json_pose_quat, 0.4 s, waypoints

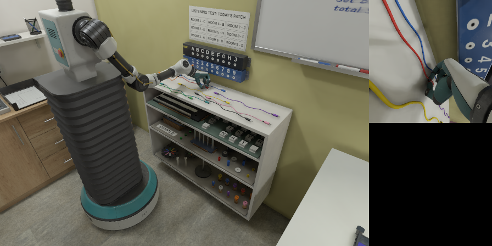R 606 -327 861, 5 -59 -81, 100 1 6, 1, tips 17 34 106, 19 56 108, 7 44 68, -10 40 60, -21 40 54. Base. Camera -459 -1155 1549, 58 57 -58, 68 -73 -3
{"arm": {"position": [0.606, -0.327, 0.861], "rotation": [0.240, 0.676, 0.668, -0.198], "gripper": 0.001, "thumb": [0.017, 0.034, 0.106], "index": [0.019, 0.056, 0.108], "middle": [0.007, 0.044, 0.068], "ring": [-0.010, 0.040, 0.060], "little": [-0.021, 0.040, 0.054]}, "base": [0.000, 0.000, 0.000]}

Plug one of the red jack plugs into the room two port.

{"arm": {"position": [0.591, -0.326, 0.881], "rotation": [0.236, 0.652, 0.695, -0.191], "gripper": 0.000, "thumb": [0.019, 0.051, 0.096], "index": [0.023, 0.037, 0.096], "middle": [0.007, 0.044, 0.063], "ring": [-0.010, 0.041, 0.057], "little": [-0.021, 0.041, 0.051]}}
